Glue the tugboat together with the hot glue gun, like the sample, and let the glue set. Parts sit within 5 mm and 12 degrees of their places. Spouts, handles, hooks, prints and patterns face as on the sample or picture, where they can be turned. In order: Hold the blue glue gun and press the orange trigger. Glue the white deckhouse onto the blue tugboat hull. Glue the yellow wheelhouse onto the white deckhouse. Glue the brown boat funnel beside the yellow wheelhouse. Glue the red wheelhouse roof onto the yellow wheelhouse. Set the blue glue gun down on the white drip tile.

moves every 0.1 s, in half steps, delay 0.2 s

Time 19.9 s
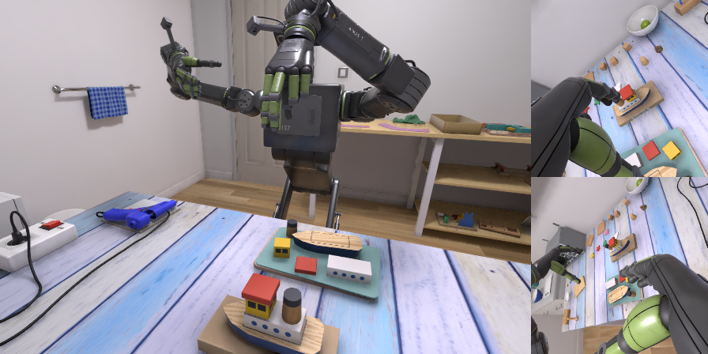C520 R461493450593502463467550420096t515488623i521606624m504606625r487607622l472604602e413506558 L509516379501600500534499594096t515512623i523394624m506394625r490460566l479461560e583504417

R392456446522516343500e487574474
R374492439526514338500
R371526436529512343500
R368550444530518359500
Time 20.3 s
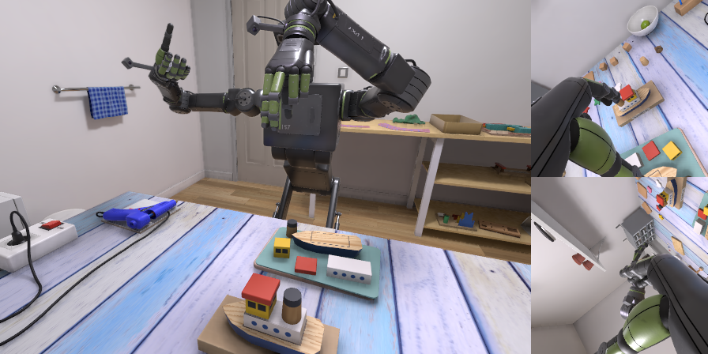C520 R439478438536424445529565430096t515488623i521606624m504606625r487607622l472604602e410522554 L509516379501600500534499594096t515512623i523394624m506394625r490460566l479461560e583504417

R371562459529526379500
R372580476528534389500
R380598490527538393500
R386618495527540388500
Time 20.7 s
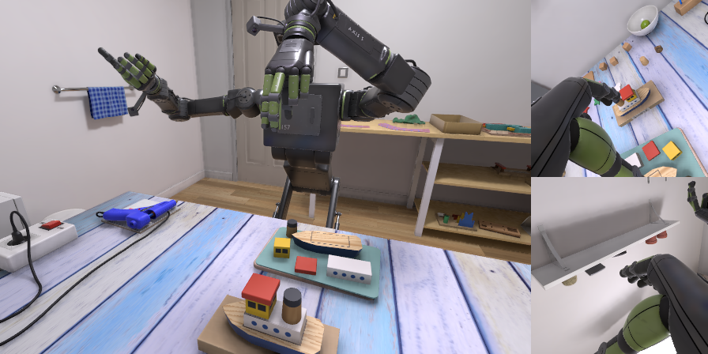C520 R406491426451445432567526431096t515488623i521606624m504606625r487607622l472604602e409530548 L509517379501600500534499594096t515512623i523394624m506394625r490460566l479461560e583504417

R403628496524540385500e496514471
R433632497522540387500e495510462
R466626501523540392500e495508455
R499618504525538399500e497506446
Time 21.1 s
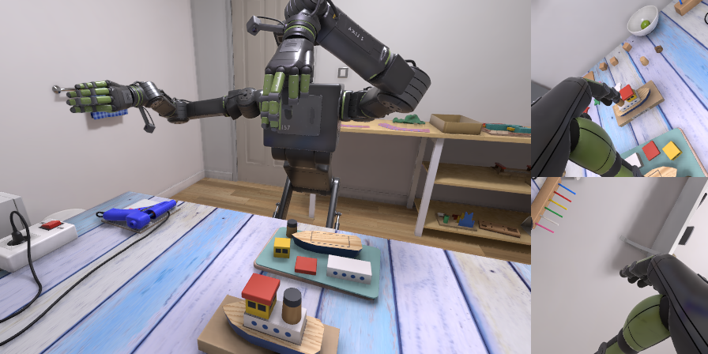C520 R382521425415518450549489414096t515488623i521606624m504606625r487607622l472604602e408532544 L509517379501600500534499594096t515512623i523394624m506394625r490460566l479461560e583504417

R525604507528536409500e499504448
R541588510530534419500e499498450
R552566509528530427500e500494449
R558538495525526438500e503492443
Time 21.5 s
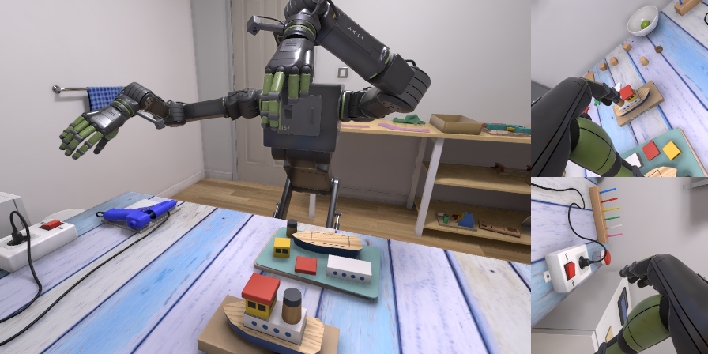C520 R384549427443580482510485402096t515488623i521606624m504606625r487607622l472604602e408533533 L509516379501600500534500594096t515512623i523394624m506394625r490460566l479461560e583504417

R556508476517518454500e505488437
R548486459507512469500e507486441
R544476456502508476500e508484442
R538474459501506480500e510486446
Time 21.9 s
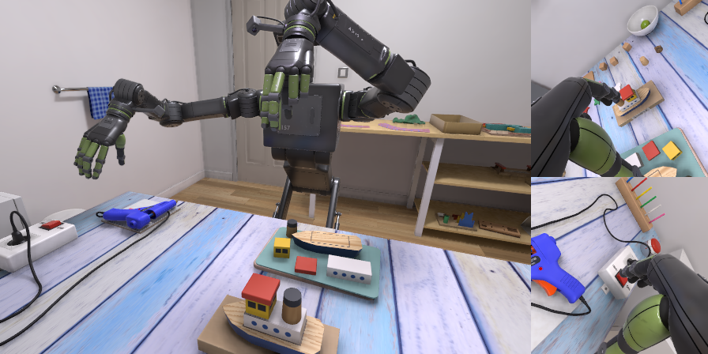C520 R397557425479598503489501401096t515488623i521606624m504606625r487607622l472604602e408531521 L509516379501600500534499594096t515512623i523394624m506394625r490460566l479461560e583504417

R534474468501506486500e510484456
R527478476500504490500e508488468
R521482484501502493500e506488477
R513488490
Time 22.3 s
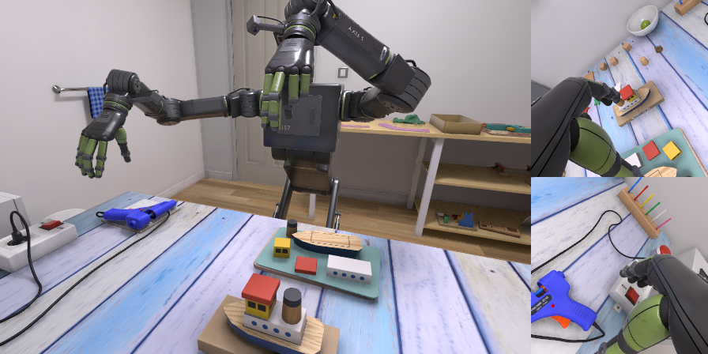C520 R405552417493600505484504401096t515488623i521606624m504606625r487607622l472604602e410528510 L509516379501600500534499594096t515512623i523394624m506394625r490460566l479461560e583504417

R508492496
hold
hold
hold
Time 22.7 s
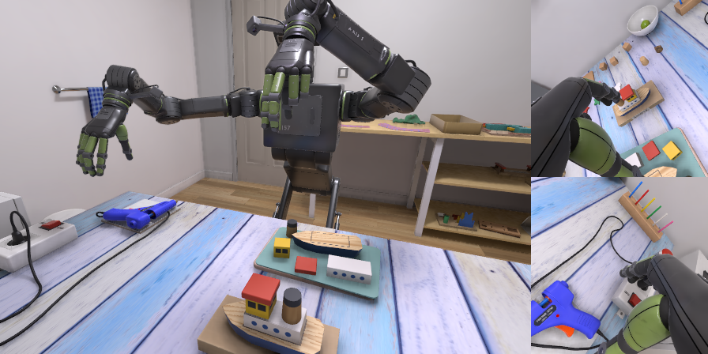C520 R407550415495600506484505401096t515488623i521606624m504606625r487607622l472604602e411526507 L509517379501600500534499594096t515512623i523394624m506394625r490460566l479461560e583504417

hold
hold
R503494503
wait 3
R504506501t500506501i500494501m500493500r500493500l500495503 L510508498t500494501i500509501m500507500
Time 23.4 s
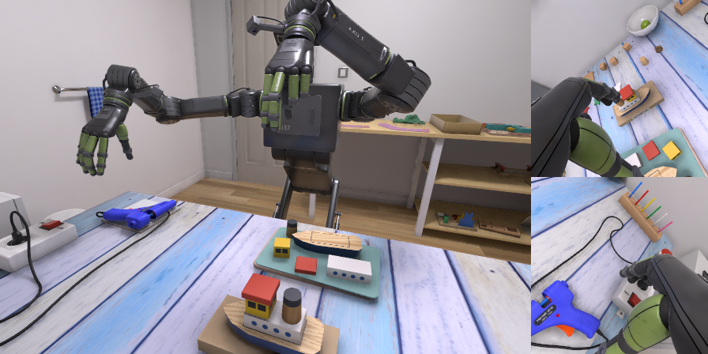C520 R407550415495600506484505401096t515488623i521606624m504606625r487607622l472604602e411526507 L509516379501600500534499594096t515512623i523394624m506394625r490460566l479461560e583504417

R504516501t500512501i500488501m500488500r500488500l500491505 L519520492t500488501i500515501m500512500
R502534501500502500500t500513501i500486501m500488500r500488500l501491504 L534540484500498500500t500486501i501513500m500512500
R502550501t500506500i500496500m500499500r500494500l501495502 L547556477t500487500i501511500m500512500
R503558500t500511501i500496501m500497500r500494500l500496502 L557570471500498500500t500487500i500505500m500512500
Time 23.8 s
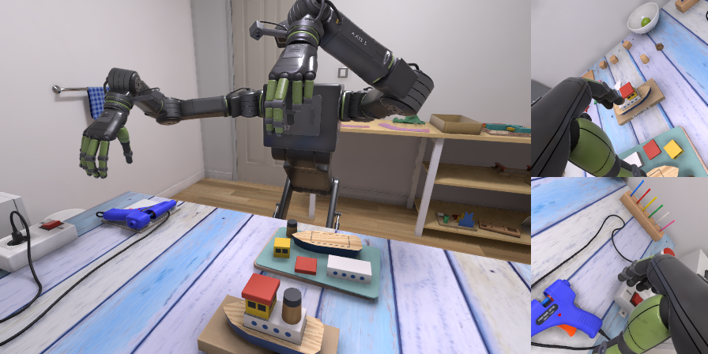C520 R407553415495600506484505401084t515497624i521596626m504597625r488597622l472598606e411527508 L511520377501600500534500594083t515503624i523407626m506403625r490460566l479461560e585506417

R503554500t500503500i500497500m500495500r500496500 L561576470499498502500t500494500i500506500m500511500
R502540501i500497500m500495500 L562580471499496502500t500495500i500505500m500505500
R503522503i500499499m500496500 L562578471t500496500i500502500l500500499
R503508503t500512500i500497500m500497500 L561578470500498500500t501483499i499507500m500506499r500499498l500499498e560542512
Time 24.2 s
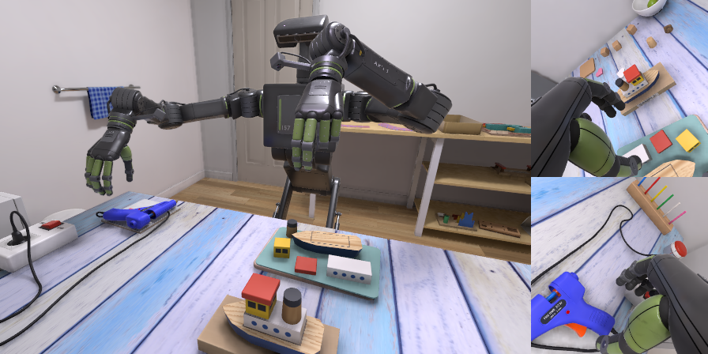C520 R407565415495600506483505402070t515506625i521590626m504592625r488590622l472592608e411531510 L523536371501600500532500595059t515491624i524416625m506417625r490460566l479461560e597516415

Rt500501500i500501500m500499500 L561578470500498500500t500495500i500503500m500503500r500500499l500500499e555534514
R502498501t500497500i500501500 L561580470t500503500i500501500m501500500r500500501l500500501
L561580470500496500500i500498500r500500501l500500501
L556576473i500498500m500498500
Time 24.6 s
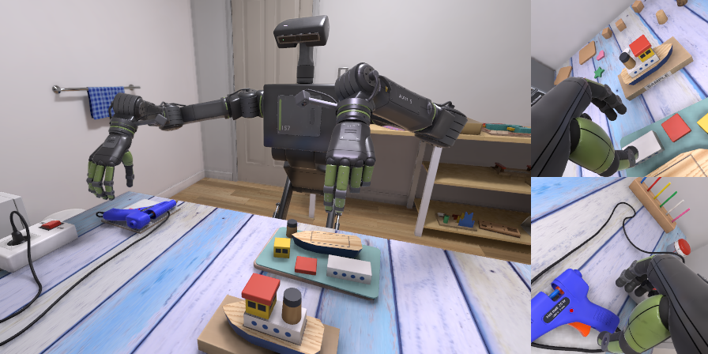C520 R407568415495600506483505402065t515509625i521589626m504589625r488590622l472592608e411533511 L536553364500600500531500595045t516481624i523421625m506421625r490460565l479461559e610526418

L545566477
L533550485
L519530492
L508512496
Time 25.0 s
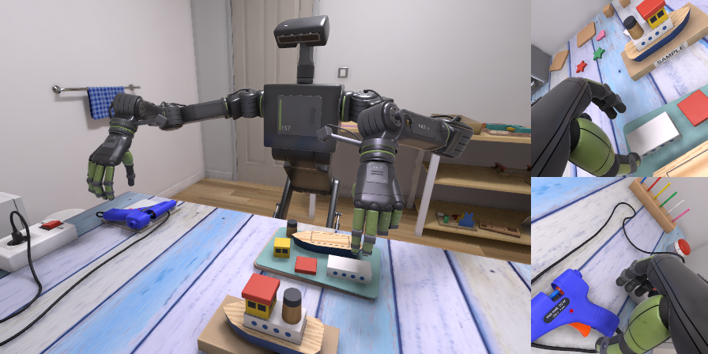C520 R407568415495600506483505401070t515504625i521590626m504589625r488590622l472592608e411533511 L547569358501600500529500596053t515487624i524419625m506419625r490460566l478461560e618534421

hold
hold
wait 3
L502494504
hold
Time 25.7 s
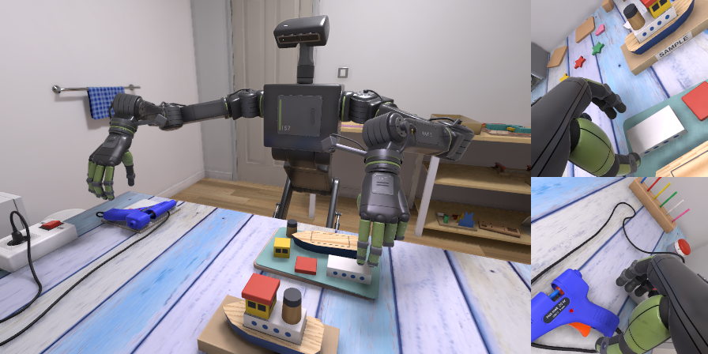C520 R407568415495600506483505401070t515504625i521590626m504589625r488590622l472592608e411533511 L548572357501600500529500596054t515487624i524419625m506419625r490460566l478461560e620535422

hold
hold
R502510501 L502506501
R502526504 L502516501
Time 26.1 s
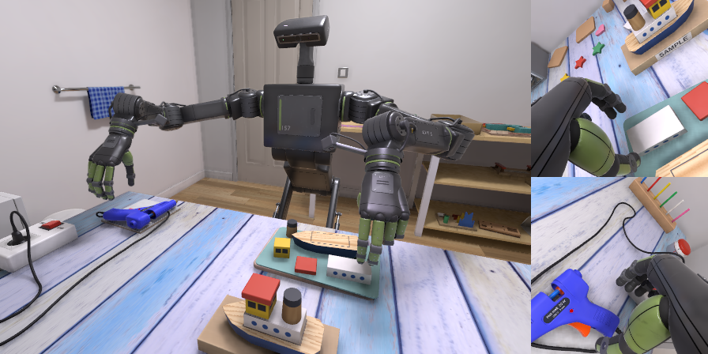C520 R407568415495600506483505401070t515504625i521590626m504589625r488590622l472592608e411533511 L548572358501600500529500596054t515487624i524419625m506419625r490460566l478461560e620535422

R501546506 L502530501
R499560507 L500538503
R501558506 L499538502
R502546504 L500532500
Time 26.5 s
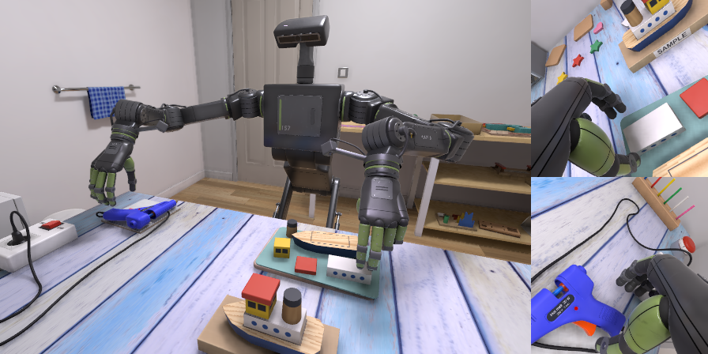C520 R408573415495600506484505401070t515504625i521590626m504589625r488590622l472592608e411535512 L548576358501600500529500596054t515487624i524419625m506419625r490460566l478461560e620537423

R502534501e502506501 L502522501
R502526501 L503516503
R502512501 L502508501
R502504501
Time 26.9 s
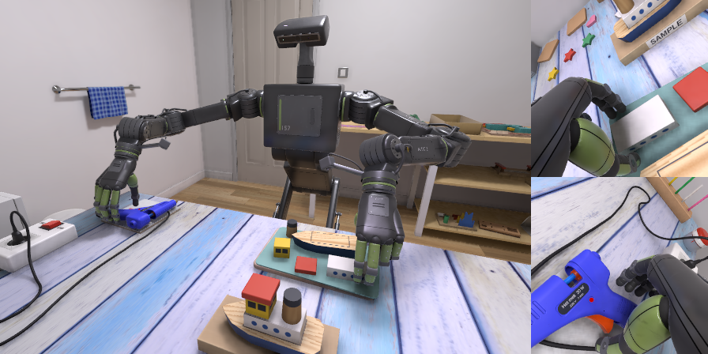C520 R408585416495600506484505401070t515504625i521590626m504589625r488590622l472592608e411539513 L548583358500600500529500596054t515487624i524419625m506419625r490460566l478461560e620540424

hold
hold
Rt500504500i500495500m500494500r500494500l500493501 Lt500494500i500505500m500505500
Rt500510500i500489500m500488500r500488500l500486501
Rt500510500i500489500m500488500r500488500l500487500 Li500505500m500505500
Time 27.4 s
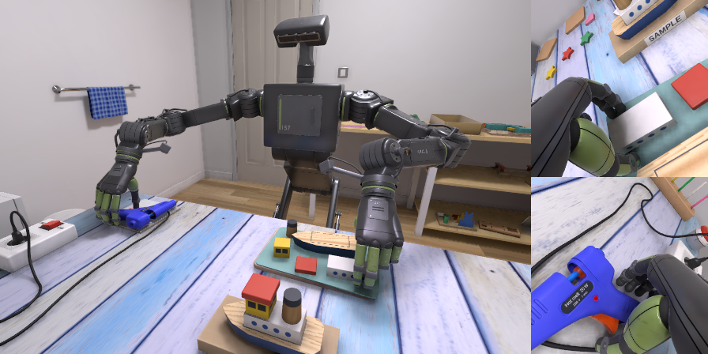C520 R408587416495600506484505401070t515504625i521590626m504589625r488590622l472592608e411539513 L548584358500600500529500596054t515487624i524419625m506419625r490460566l478461560e620540424

Rt500510500i500489500m500488500r500488500l500489500 Lt500496500i500505500m500505500
Rt500505500i500488500m500488500r500495500l500489500 Lt500496500i500505500m500505500
Rt500498500i500488500m500501500r500502500l500490500 Li500505500m500505500
Rt500502499i500500499m500499499r500499499l500499500 Lt500501500i500505500m500502500
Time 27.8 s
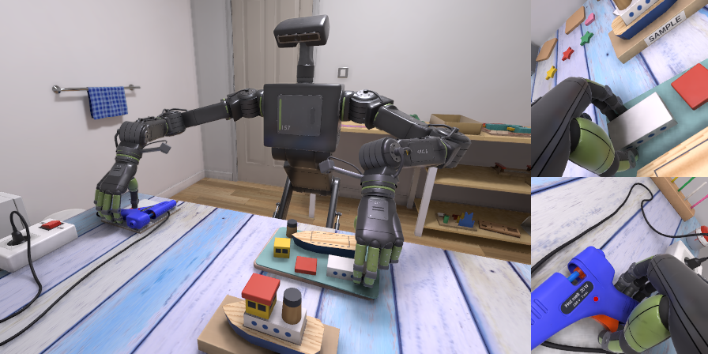C520 R408587416495600506484505401050t515512625i521577626m504577626r487578622l472576609e411539513 L548584358500600500529500596041t515481624i524425625m506425625r490460566l478461560e620540424

Rt500510499i500501499m500499499r500498499 Lt500495499i500502499
Rt500517498i500498499m500496499r500498500 Lt500489498i500503499m500503499r500500497l501500498
Ri500495499 Lt501484497i499505499m500505498
Rt500516498i500492499m500493499r500498500l501498500 L502496501m500506498r500500497l501500497
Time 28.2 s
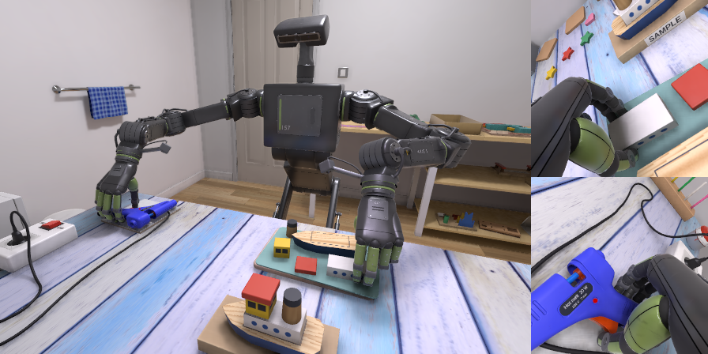C520 R408587416495600506484505401048t516511624i521573625m504575626r487577621l472570609e411539513 L548584358500600500529500596038t515481624i524429625m506428625r490460566l478461560e620540424

Ri500491498m500492498r500497499l501497500 L502486501t501486497i499508499m500508498r500500497
R502494501 L502470501r500500497l500500498
R502484501i500493499 L503444503r500500497l500500498
R502468501t499516498 L509426505499504502500r500500497l500500498
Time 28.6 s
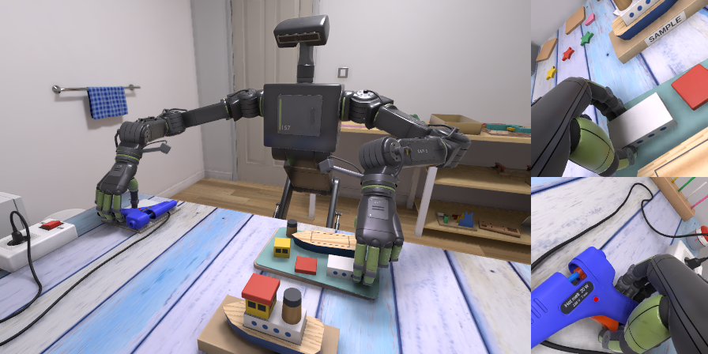C520 R408587416495600506484505401045t516513624i521572625m504574626r487577621l473570610e411539513 L548584358500600500529500596035t515478624i523428626m506428625r490460562l479461557e620540424

R504442501498500499500 L530430511500516503500e531466507
R511422499497498500500 L551444516500528500500r500499498l500499498
R532416492492496504500 L565464519500534500500
R555426483486492504500 L565484522500536500500
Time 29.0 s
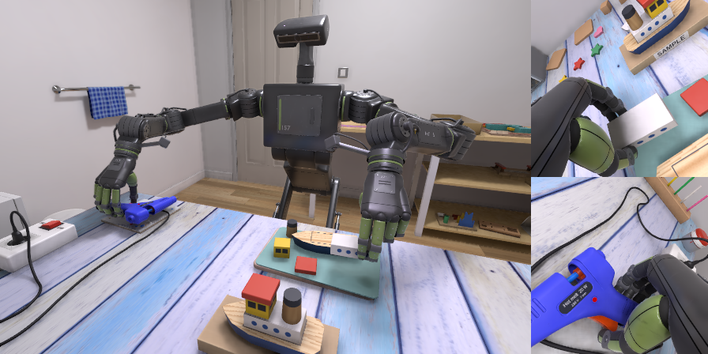C520 R408581416496600505484505401044t516513624i521572625m504574625r487576621l473569609e411537513 L550571359500600500534500594035t515479624i524428626m506428625r491460559l479461554e623535424

R575440474479488506500 L566490520500538500500r499499498l500499498
R589456467472484509500 L565490519500538500500
R596464465471484510500 L563492521500536500500
R595464466471484510500e508506478 L563492521500536500500t502486497r500498499l500499499
